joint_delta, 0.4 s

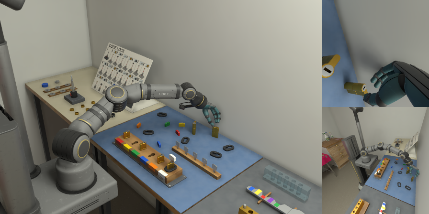R joints -24 70 -68 56 62 37 -44, 710 -101 76, 8 -49 -87, 99 13 1, 24, tips 12 20 105, 18 58 105, 4 56 105. Torso joints 514. Base. Camera -308 -900 823, 58 67 -47, 76 -65 1

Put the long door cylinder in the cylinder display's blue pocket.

R501511511504502488496502t500500500i500499500m500506501 B500500500
